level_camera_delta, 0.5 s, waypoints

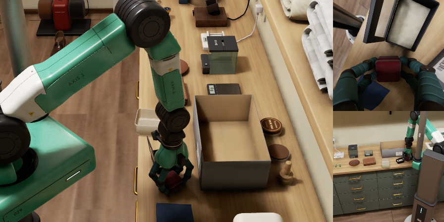R 20 1061 1012, 0 100 0, 80 0 60, 47, tips 18 -31 147, 18 32 147, -18 32 147, -18 -32 147. Camera 1082, 0 62 78, 100 -1 0

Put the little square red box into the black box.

R500476500500512500483t500509498i500486497m500485497r500515497
